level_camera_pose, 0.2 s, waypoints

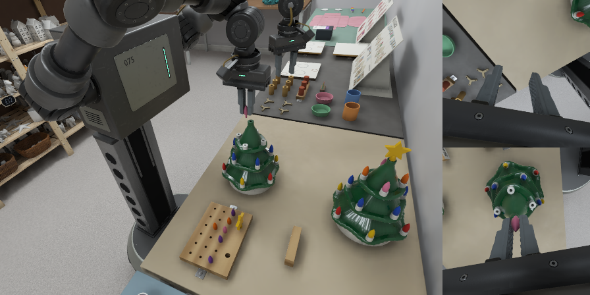R 41 357 595, -1 100 0, -90 -1 45, 11. L 191 362 837, 0 100 0, -95 0 -30, 40. Base. Camera 1460, -5 63 77, 100 8 0
R510589399499600500410499545011 L548590459500600500405500470040 B500500500

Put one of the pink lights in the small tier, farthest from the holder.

R517593408499600500412499547009
